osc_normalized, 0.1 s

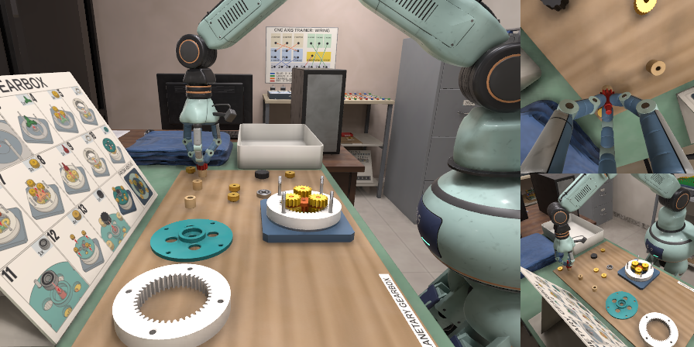R 583 -55 56, 0 0 -100, 75 67 0, 7, tips 0 -10 146, 11 6 146, -10 6 147. Base. Camera 286 726 288, 18 -93 -31, -98 -19 1

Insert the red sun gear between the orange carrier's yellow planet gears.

[0.000, 0.000, 0.025, 0.000, 0.000, 0.000, 1.00, 0.000, 0.000, 0.000, 0.000, 0.000, 0.000, 0.000, 0.000, 0.000, 0.000, 0.000, 0.000]
